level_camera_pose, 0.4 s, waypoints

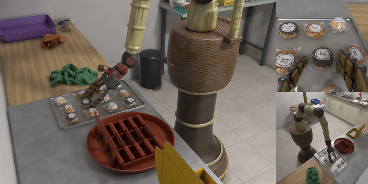R -232 748 1124, -70 70 -12, -32 -15 94, 73. Base. Camera 778, -1 53 85, 100 1 0
R442687531430570488468485594073 B500500500

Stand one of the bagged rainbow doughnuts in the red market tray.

R442687531430570488468484594045
